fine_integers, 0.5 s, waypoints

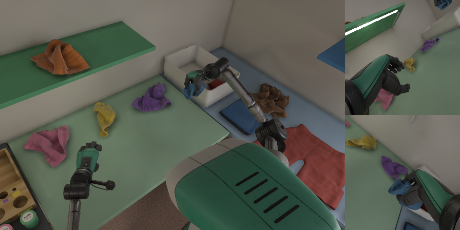R 573 -425 233, -1 1 -100, 100 1 -1, 18, tips 15 30 125, 21 63 125, 4 64 125, -13 58 122, -28 60 109. L 583 69 126, 43 -38 -82, -63 52 -57, 49, tips 15 -15 124, 21 -79 125, 4 -80 125, -13 -80 122, -28 -82 109. Base. Camera -4 285 1015, 48 -50 -72, -65 -75 9
57343,-42467,23276,-21968,-22210,2,1838,1517,3015,12475,2099,6291,12500,388,6416,12524,-1252,5822,12200,-2790,6005,10913,58295,6917,12615,-11784,25298,-8042,4916,1478,-1503,12390,2109,-7875,12495,374,-7962,12512,-1281,-8012,12182,-2754,-8202,10889,0,0,0

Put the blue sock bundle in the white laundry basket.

57312,-42502,23285,-21970,-22208,-6,1733,1529,3113,12459,2096,6338,12487,388,6435,12450,-1250,5789,12194,-2783,5997,10914,58267,6896,12634,-11780,25295,-8036,4923,1486,-1484,12391,2113,-7890,12497,378,-7984,12509,-1279,-8027,12184,-2762,-8133,10886,1234,-1840,1
